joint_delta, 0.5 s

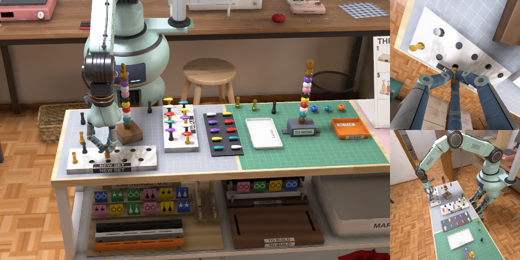R joints 4 51 69 0 54 -98, 612 -42 72, -1 -1 -100, -8 100 -1, 4, tips 0 -11 146, 8 5 146, -8 5 146. Torso joints 287. Base. Camera 1926 93 965, -84 8 -54, 8 100 1

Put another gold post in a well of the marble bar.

R500505502500492500496t500511494i487491492m512493493 B500500500
